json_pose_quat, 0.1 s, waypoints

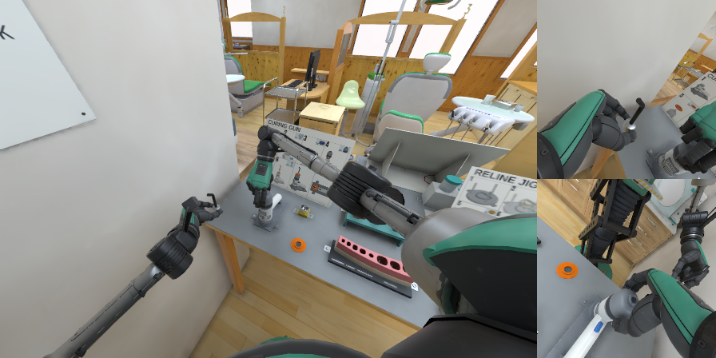R 504 -168 139, 1 -1 -100, -78 62 -1, 50, tips 16 13 125, 24 78 126, 6 77 125, -10 42 56, -22 42 51. L 479 2 179, 44 -70 -57, -85 -53 -1, 9, tips 15 -30 125, 15 -65 125, 7 -45 65, -10 -42 58, -22 -41 53. Base. Head -20 40. Camera 86 -28 611, 71 -26 -65, -34 -94 1
{"right": {"position": [0.504, -0.168, 0.139], "rotation": [0.000, 0.436, -0.900, 0.006], "gripper": 0.050, "thumb": [0.016, 0.013, 0.125], "index": [0.024, 0.078, 0.126], "middle": [0.006, 0.077, 0.125], "ring": [-0.010, 0.042, 0.056], "little": [-0.022, 0.042, 0.051]}, "left": {"position": [0.479, 0.002, 0.179], "rotation": [0.222, 0.773, -0.431, 0.409], "gripper": 0.009, "thumb": [0.015, -0.030, 0.125], "index": [0.015, -0.065, 0.125], "middle": [0.007, -0.045, 0.065], "ring": [-0.010, -0.042, 0.058], "little": [-0.022, -0.041, 0.053]}, "base": [0.000, 0.000, 0.000], "head": [-0.349, 0.699]}

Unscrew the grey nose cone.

{"right": {"position": [0.504, -0.170, 0.139], "rotation": [0.000, 0.316, -0.949, 0.003], "gripper": 0.056, "thumb": [0.015, 0.008, 0.125], "index": [0.024, 0.084, 0.126], "middle": [0.006, 0.084, 0.125], "ring": [-0.010, 0.042, 0.057], "little": [-0.022, 0.041, 0.052]}, "left": {"position": [0.479, 0.001, 0.179], "rotation": [0.222, 0.774, -0.428, 0.409], "gripper": 0.000, "thumb": [0.015, -0.037, 0.123], "index": [0.016, -0.059, 0.124], "middle": [0.007, -0.045, 0.064], "little": [-0.021, -0.041, 0.052]}, "base": [0.000, 0.000, 0.001]}
